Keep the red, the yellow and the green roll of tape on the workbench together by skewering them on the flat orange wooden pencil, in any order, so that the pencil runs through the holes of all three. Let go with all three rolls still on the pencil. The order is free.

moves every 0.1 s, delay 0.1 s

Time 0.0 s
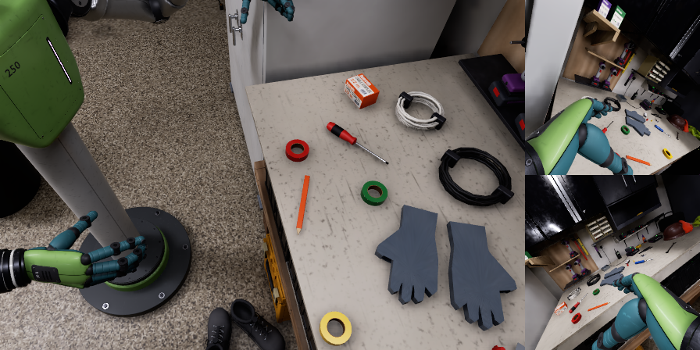C556 R439650321553537576584487448096t515488623i521606624m504606625r487607622l472604602e324688300 L506641462518538409402508484096t515512623i521394624m504394625r487393622l472396602e418683534

hold
Rm500498500
Ri498500500m500481499r500489501l500498501
Ri496500500m500456485r500458494l502476507
Ri495500500m502446462r502437467l506446496
Rm502461457r503452448l507440467
Ri498500500m502484471l505464455
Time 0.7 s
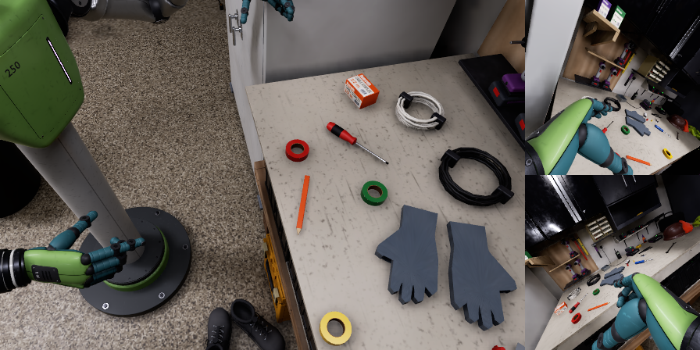C556 R439650321553537576584487448075t515488623i516605624m505551597r489548600l476560604e324688300 L506641462518538409402508484096t515512623i521394624m504394625r487393622l472396602e418683534

Rl501491467
Rm500499494l500501486
Ri500499500m500500495r500500495l500501495
R504502499498499500500t500505501i500496501l500501497
R510504499494499501500i500495501
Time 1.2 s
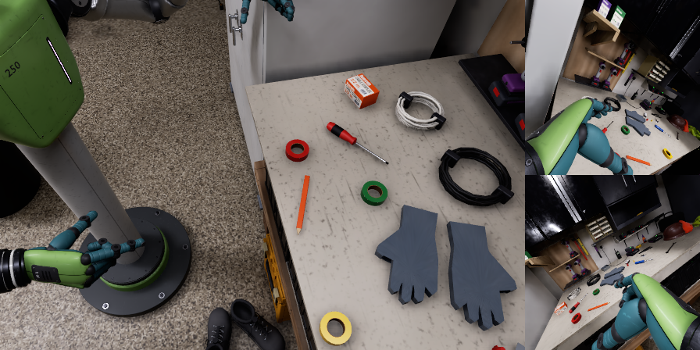C556 R439650321553538576585486449069t515489623i515603624m506543574r490540567l479539560e324688299 L506641462518538409402508484096t515512623i521394624m504394625r487393622l472396602e418683534

R518508498490498502500t500505501i500495501
R524510497487497502500t500504501i500494501
R529512496484497502500t500502500i500499500
R532513496483496503500
R532514496482496503500
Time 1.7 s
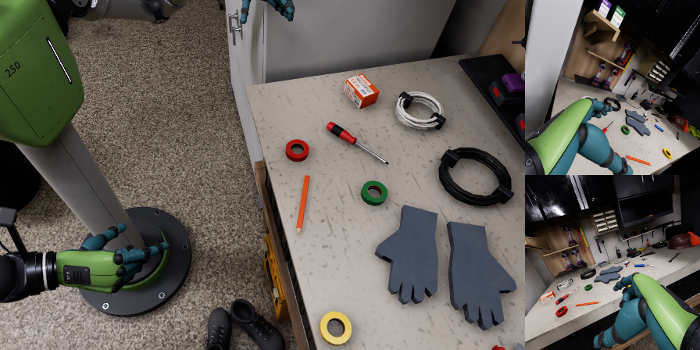C556 R453657319546559566588478458060t515495624i515598625m506543574r490540566l478539560e334676288 L506641462518538409402508484096t515512623i521394624m504394625r487393622l472396602e418683534

R531514496482497503500
R532514497482497503500
R533514497482496503500
R532514497482496502500
R532514497482496502500
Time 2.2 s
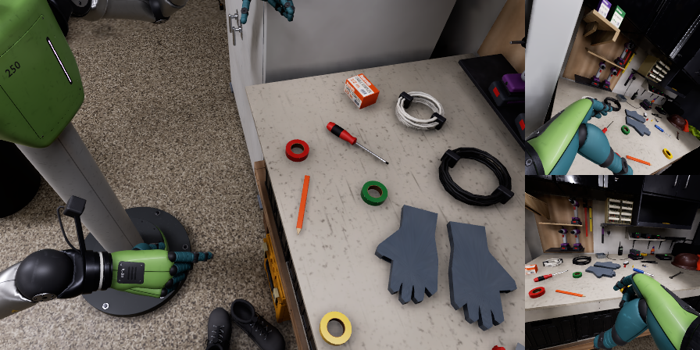C556 R470666316538580546592472474061t515495624i515599625m506543574r490540566l478539560e354672285 L506641462518538409402508484096t515512623i521394624m504394625r487393622l472396602e418683534

R532515497482497503500
R532515498482497503500
R532514498482496502500
R532514497482496502500
R531515497482497502500
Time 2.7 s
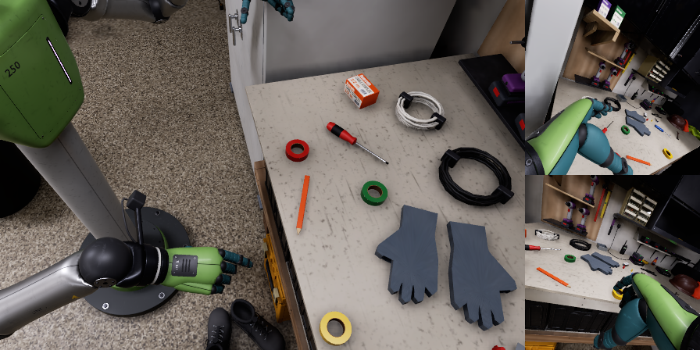C556 R487674313530593518595471491061t515495624i515599625m506543574r490540566l478539560e374673289 L506641462518538409402508484096t515512623i521394624m504394625r487393622l472396602e418683534

R532516498482497502500
R532516498482496503500
R531516497482496503500
R531515497482496502500
R532516497482496502500
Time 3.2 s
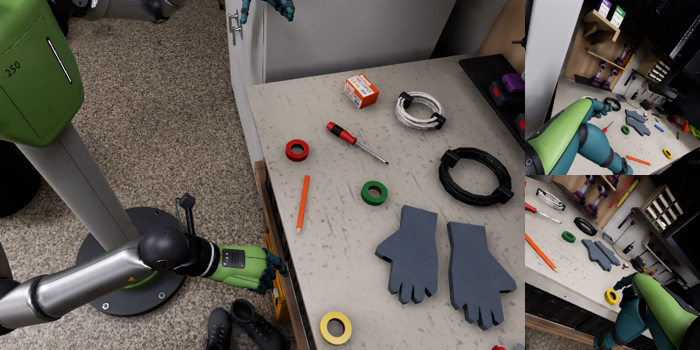C556 R504683310525596488597476507061t515495624i515599625m506543574r490540566l478539560e391671297 L506641462518538409402508484096t515512623i521394624m504394625r487393622l472396602e418683534

R531516498482497502500
R531516498482497502500
R531516497482496502500
R531517497482496502500
R531517497482496502500
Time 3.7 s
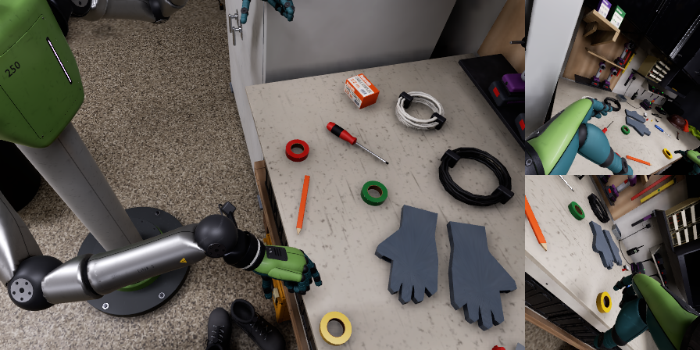C556 R522692307521588457597486521061t515495624i515599625m506543574r490540566l478539560e407667307 L506641462518538409402508484096t515512623i521394624m504394625r487393622l472396602e418683534

R532518497482496502500
R530517498484497502500
R527516498485497502500
R521512498488497501500
R515509499492498500500
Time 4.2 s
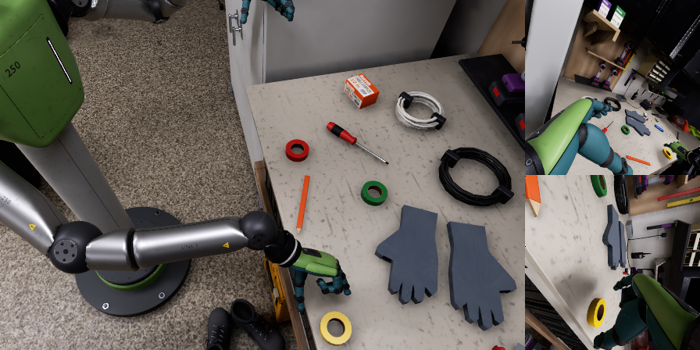C556 R536699305520574436596498529061t515495624i515599625m506543574r490540566l478539560e418664320 L506641462518538409402508484096t515512623i521394624m504394625r487393622l472396602e418683534

R508506499495499500500
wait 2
R500500500
Rt500502500i500498500
R501503497
R501508491t500507501i500493501m500500499r500500499l501500499
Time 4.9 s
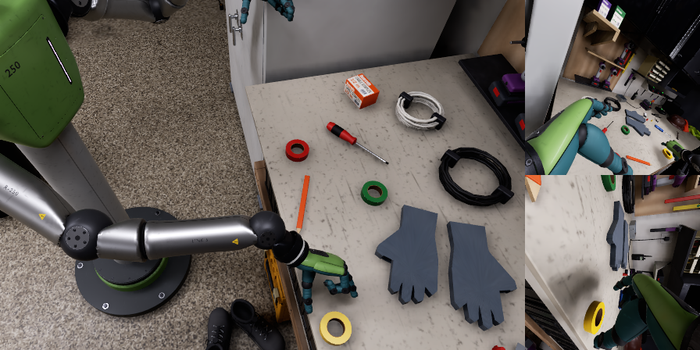C556 R539701305521570432595500530060t515495624i515598625m506543574r490540566l478539560e422662325 L506641462518538409402508484096t515512623i521394624m504394625r487393622l472396602e418683534

R502513486t500503500i500497500m500500501r500501500l501500500
R503516484t500505501i500495501m500501500
R503515485t500509501i500491501m500500498r500501498l500500498
R503512487t500499500i499500500m501500500r499500500l500499500
R503509490t500500499i500499499m500500501r500499501l500500501
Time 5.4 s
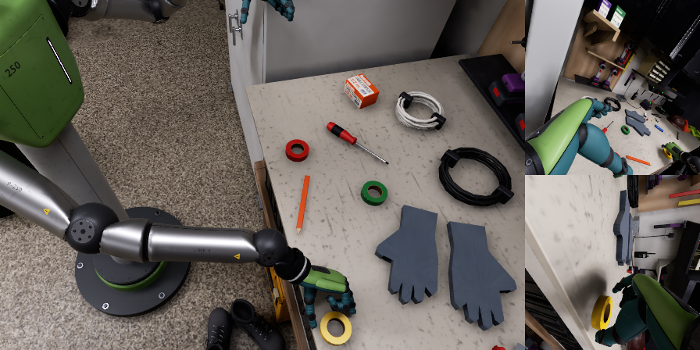C556 R540708297521570432595500530045t515505625i515587626m506544573r490541565l479539558e425661330 L506641462518538409402508484096t515512623i521394624m504394625r487393622l472396602e418683534

R502508492t500499499
R501506495t500502499i500498499
Rt500502500i500498500
R501500500t500508500i500492500m500500499r500501498l500500499
Rt500501500i500498500m500499500r500501500
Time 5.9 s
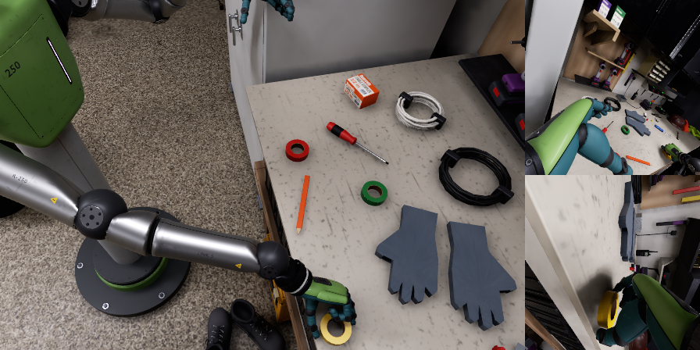C556 R541711294521570432595500530045t516505624i515587625m506544574r490540566l479539560e428659335 L506641462518538409402508484096t515512623i521394624m504394625r487393622l472396602e418683534

Ri500499500
Rt499505500i500494500r499500500
Rt500512500i501488500m500500497r500500497l500500498
Rt500516499i501485499l501500497
Rm500500497r500500497
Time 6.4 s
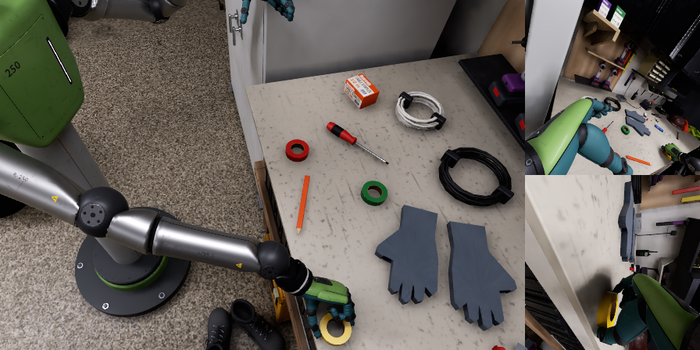C556 R541711294521570432595500530040t515508624i515583625m506543572r490541564l479539557e428659335 L506641462518538409402508484096t515512623i521394624m504394625r487393622l472396602e418683534

Rt501516499i501485499m500500497r500500497l501501498
Rt501516499i501485498m500500497r500500497l500500498
Rt501515499m500500497r500500497l500500498
Rm500500497r500500497l500500498
R499494502501500500500
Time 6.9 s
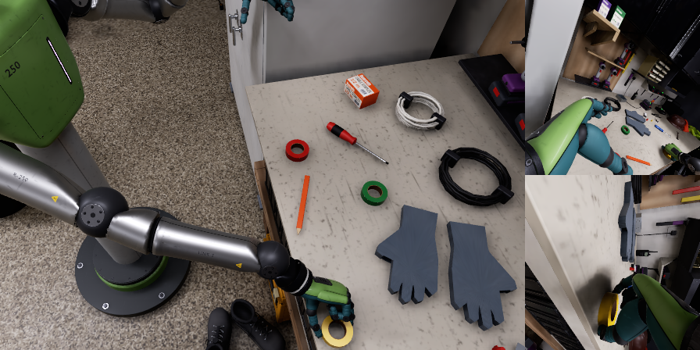C556 R541711294521570432595500530037t516510624i515581625m506543568r490540560l479540554e428659335 L506641462518538409402508484096t515512623i521394624m504394625r487393622l472396602e418683534

R498485505502500500500m500500497r500501498l500501498
R498479508505501500500
R498478513509502501500
R498483517513503501500m500501498r499501499l500501499
R499490519516504501500
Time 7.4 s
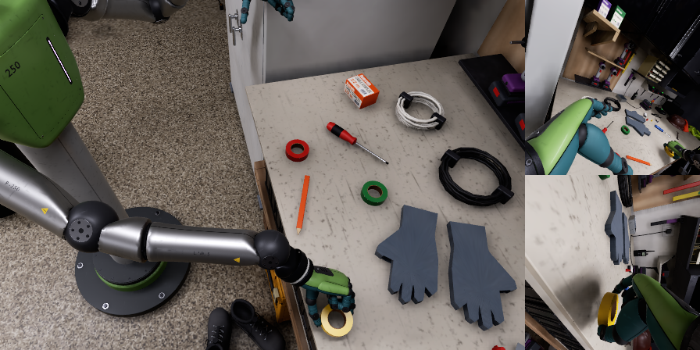C556 R540703299519577439596498528037t516510624i515581625m506543564r490541557l478541552e424659328 L506641462518538409402508484096t515512623i521394624m504394625r487393622l472396602e418683534

R499495519517505501500
R500496520517505501500m500501500r500501499
R499496520517504501500
R499496521518504501500
R499497520518504502500
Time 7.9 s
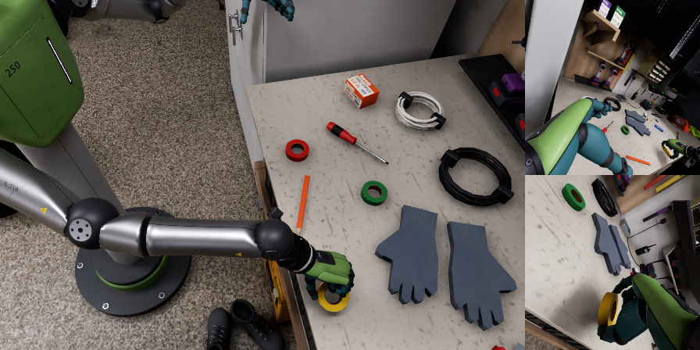C556 R539701311514593465598492518038t516510624i515581625m506545563r490543556l478542551e425658329 L506641462518538409402508484096t515512623i521394624m504394625r487393622l472396602e418683534

R499496519517505502500
R499496519517505501500
R499497519517504501500
R499497520517504501500
R499497520518504501500
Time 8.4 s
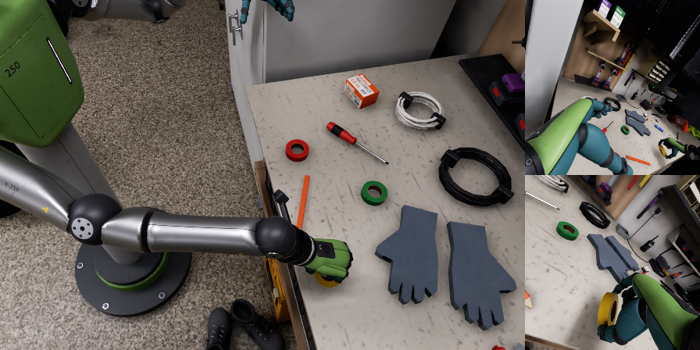C556 R539699324510599500599490505038t516510625i515581625m506545563r490543556l478542551e426658331 L506641462518538409402508484096t515512623i521394624m504394625r487393622l472396602e418683534

R499498519518504501500
R499498519517504501500e499502499
R499498519517505501500
R498497518517505501500
R498498520518504501500
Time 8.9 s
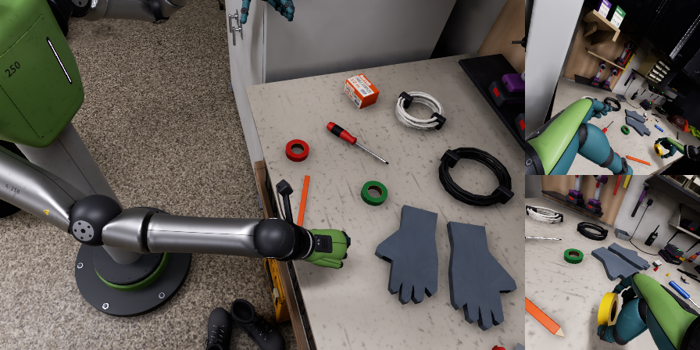C556 R538698335510595528599491495038t516510624i515581625m506545563r490543556l478542551e426659331 L506641462518538409402508484096t515512623i521394624m504394625r487393622l472396602e418683534

R498499519517504501500
R499498520517504501500
R499499520517504501500
R499501519517504501500
R499504517515504501500
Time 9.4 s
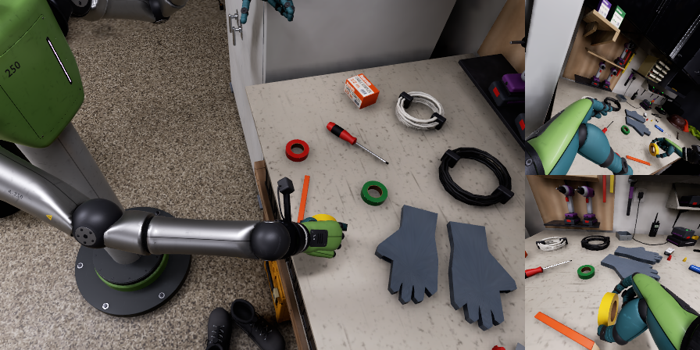C556 R538697348512580559599497484038t516510624i515581625m506545563r490543556l478542551e424666333 L506641462518538409402508484096t515512623i521394624m504394625r487393622l472396602e418683534

R500505513512503501500
R500507508508502501500
R500506504504501500500
hold
hold
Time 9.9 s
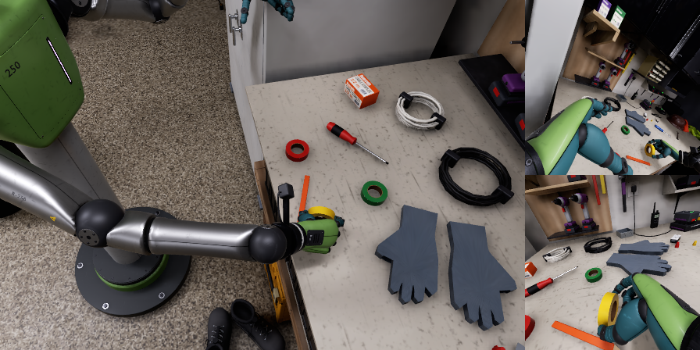C556 R538699352514571569598500480038t516510624i515581625m506545563r490543556l478542551e423670335 L506641462518538409402508484096t515512623i521394624m504394625r487393622l472396602e418683534

R500501500500500500500
R501505502
R501510505
R500511506500501500500
R500510505
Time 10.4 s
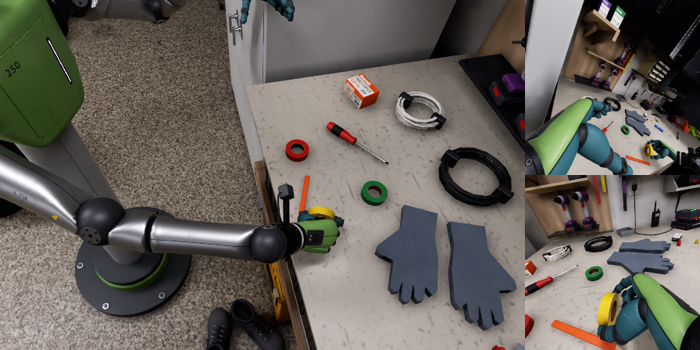C556 R538702354514571569598500480038t516510624i515581625m506545563r490543556l478542551e424670336 L506641462518538409402508484096t515512623i521394624m504394625r487393622l472396602e418683534

R501508503
R501507502
hold
R500502500500500500500
hold
hold
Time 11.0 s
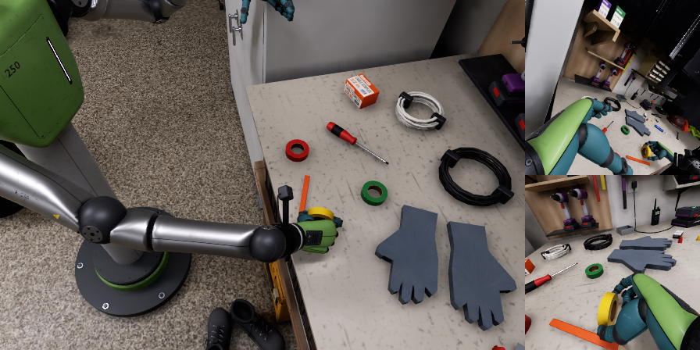C556 R538705355515571569598500479038t516510625i515581625m506545563r490543556l478542551e424671337 L506641462518538409402508484096t515512623i521394624m504394625r487393622l472396602e418683534

Rt500508500i500493500
R499501500t499500500i500499500
R499500500t500499500i500501500
Rt500498500i500501500
Rt500498500i500502500
Rt500497500i500502500
Rt500493500i500509500m500499504r500500503l501498502
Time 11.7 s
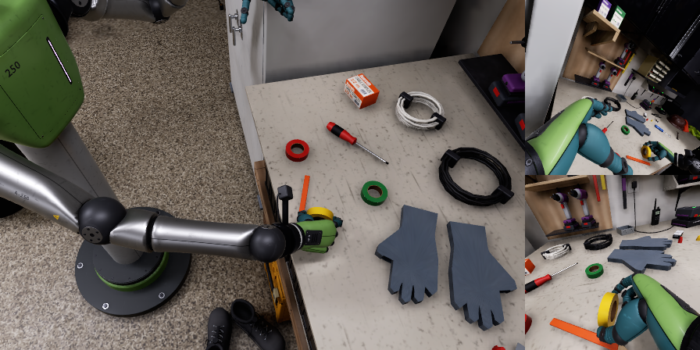C556 R538705355515571569598500479042t516507625i515583625m506545563r490543556l478542551e423671337 L506641462518538409402508484096t515512623i521394624m504394625r487393622l472396602e418683534

Rt500488500i500514500m500500506r500499504l501497503 Li499500500m500505500r500501500
Rt500488500i500514500m500500506r500497504l500499505 Li497500500m500529496r500518501l500505503
Rt499494500m500500506r500499505l500500504 Li496500500m501553477r501547490l503533506
Ri500502500m500499505r500499505l500500502 Li495500500m502551460r502561461l507560489
Rr500500504l500500502 Lm502528457r502542450l507555459
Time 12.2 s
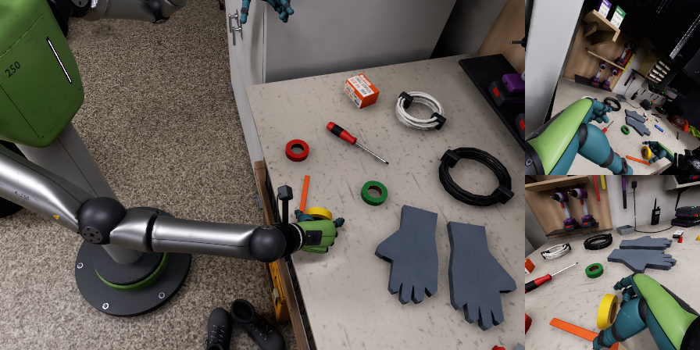C556 R538705355514571569598500479064t515493625i515601625m506544571r490540562l478539556e423671337 L506641462518538409402508484080t515512623i518395624m505439610r488431616l474420609e418683534

Lm501509473r501515460l502526455
Rm500500501l501500502 Lm500501490r501502482l501504472
Rr500500501 Lm500501497l500500493
Lr500500498l501500498
Rl500500501 Ll501500498
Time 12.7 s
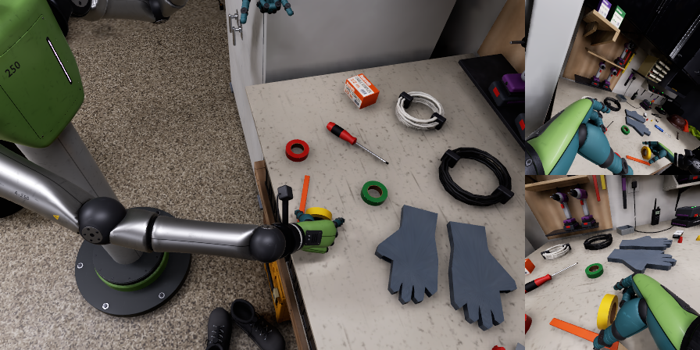C556 R538705355514571569598500479063t515494625i515600625m506544574r490540566l479539559e423671337 L506641462518538409402508484072t515512623i515395624m506456575r490460567l479462562e418683534

hold
Ll500500499
hold
Ll500499499
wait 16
R499490496t500501500i500499500 L501503496503501499500t500496501i500507502
R497480491t500503501i500497501r500500499 L503507491508502498500
R492475486t500500499i499500500r500500499 L504511487512503498500t500495501
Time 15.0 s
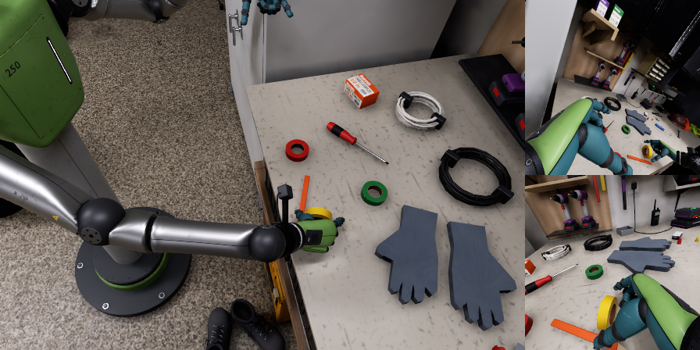C556 R537701353515571569598500479061t515495625i515599626m506544574r490540566l478539560e423671335 L507643460517542411401510486066t515509624i515400625m506457574r490460566l479461559e420682534

R486476484t500502501i500497501 L505514484514504497500t500496501i500503501
R475479481t500508501i500491501m500500497r500500498l500500498 L506516482516504496500t500489502i500510502m500500498r500500498l500500499
R467484479t500499500i500502500m500500501r500500501l501500500 L506517481517504496500t500497501i500502501m500499500r500500499l501500500
R464486478t500501500i500503500m500500501r500500501e470516469 L506517480517504497500t500491501i500507501m500500498r500500498l500500499
R463486479t500495499i500506499l500500501 L506518480517504497500t500485501i501514501m500500497r500500497l500500497
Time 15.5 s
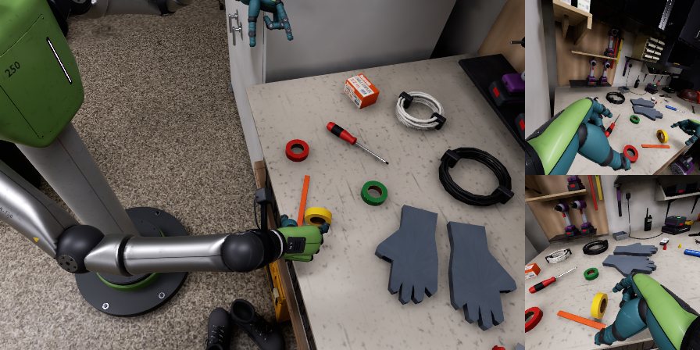C556 R525691344515572568598500479057t515498626i515596626m506544574r490540565l479539559e414677325 L509652452514564424402518497056t515501626i515406627m506456574r490460565l479461559e425676534

R462486479t500497499 L506518479518505496500t501474500i502525500l501500497
R462486479 L505518479518505496500t501474499i501523498m500500497r500500497l501499498
R463486478 L506517480517504496500t501485498i501512497m500500497r500500497l501499498
R463486478 L506518480517504496500t499509498i498488497m500500502r500500502l500500502
R463486478501499500500 L506518479518505497500t499520499i498478499m500500502l500500502
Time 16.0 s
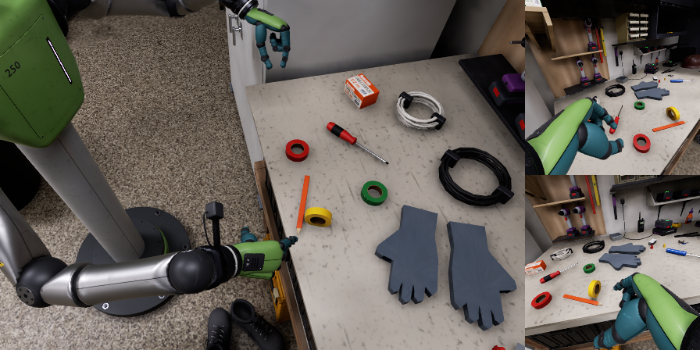C556 R505683332515572568598500479062t515495624i515599626m506544574r490540566l478539560e397683310 L512662441514584448404524513011t516472625i517436626m506456569r490460561l479460555e436673528

R462486478 L505518478518505497500t499523499i498477499m500500502r500501503l500500502
R462486477 L505518479518505496500t500520500i500481500m500500503r500500502l500500502
R463486478 L505519479518504496500t500515500i500486500r500500502
R463486478 L506519479517504496500t500508500
R463486478 L506519479517505496500m500500501l500501501
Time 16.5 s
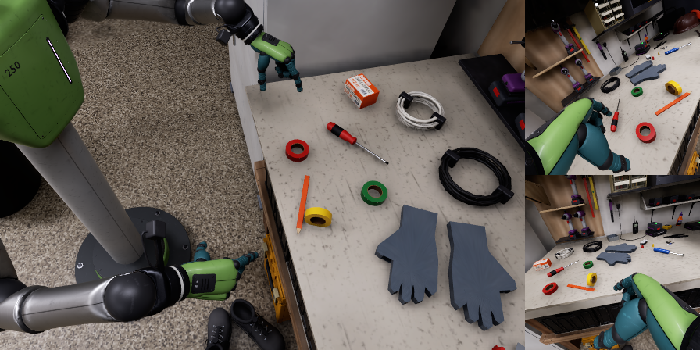C556 R482674319515571568598499479062t515494624i515599626m506544574r490540566l478539560e377684297 L516674429517597481408522531060t515504625i515401626m506457574r490460566l478460559e448673513

R463486479 L505519479517505496500
R463487478 L505520478518504496500
R463487478 L505520479518504496500
R463486478 L505519479517505496500
R463486479 L505519479517505497500
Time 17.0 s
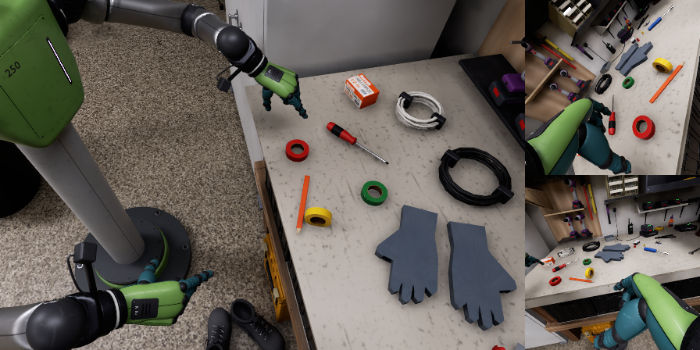C556 R463667309515571568598499479062t515494624i515599626m506544574r490540566l478539560e363681291 L518684420523597509412517545061t515505625i515401626m506457574r490460566l478461560e454672502

R463486478 L505520478517505497500
R464487478501500501500 L505521478518505496500
R467488481 L505521479517505496500
R474490485 L504519481516504496500
R482493489 L503516484514503497500
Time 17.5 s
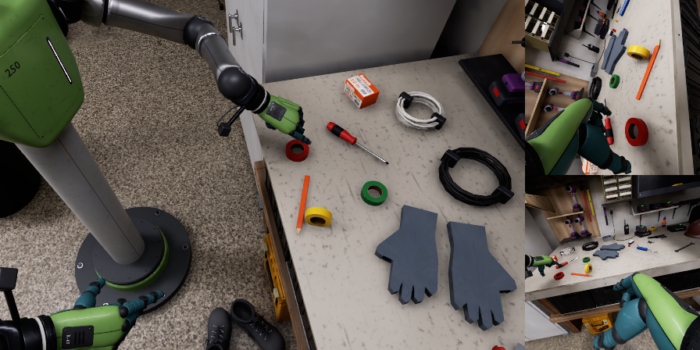C556 R444660298515571569598500479062t515494624i515599626m506544574r490540566l478539560e347676287 L522695409531588537418506557061t515505625i515401626m506457574r490460566l478461560e459671486

R491497495 L503512488510503498500
R497499498 L503509491507502498500
hold
L500501499501501500500
hold
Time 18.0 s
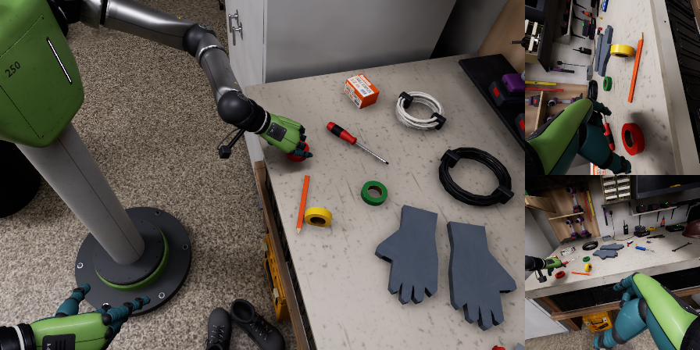C556 R441659296514571569598500479062t515494624i515599626m506544574r490540566l478539560e344676287 L523699405536580548420500560061t515505625i515401626m506457574r490460566l478461560e460671478

L500500499500500500500
hold
L500502501t500498500i500502500
L502510504t500496500i500504500
L504519507t500496500i500504500
